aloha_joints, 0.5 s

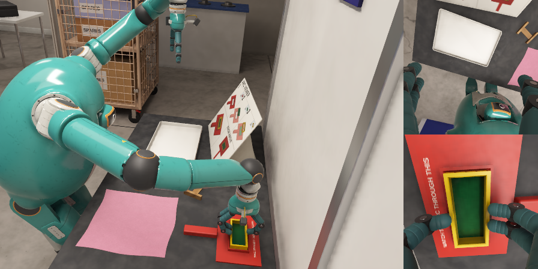R joints 86 70 -74 69 -85 79 31, 575 -407 23, -2 1 -100, -97 24 2, 44, tips 0 -32 130, 12 28 131, -12 28 131. L joints 136 60 -66 89 -58 115 -20, 421 124 424, 0 0 -100, 0 -100 0, 126, tips 0 75 145, 12 -74 147, -12 -74 147. Torso joints 429. Base. Camera 304 -1091 773, 17 85 -50, 99 -16 6
[2.379, 1.040, -1.158, 1.557, -1.007, 2.005, -0.343, 1.00, 0.000, 0.075, 0.145, 0.012, -0.074, 0.147, -0.012, -0.074, 0.147, 1.505, 1.228, -1.283, 1.200, -1.491, 1.373, 0.546, 0.35, 0.000, -0.032, 0.130, 0.012, 0.028, 0.131, -0.012, 0.028, 0.131, 0.429, 0.000, 0.000, 0.000]

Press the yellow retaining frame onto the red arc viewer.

[2.379, 1.035, -1.159, 1.550, -1.009, 2.006, -0.346, 1.00, 0.000, 0.075, 0.145, 0.012, -0.074, 0.147, -0.012, -0.074, 0.147, 1.491, 1.212, -1.286, 1.180, -1.496, 1.356, 0.537, 0.23, 0.000, -0.024, 0.127, 0.012, 0.021, 0.129, -0.012, 0.021, 0.129, 0.429, 0.000, 0.000, 0.000]
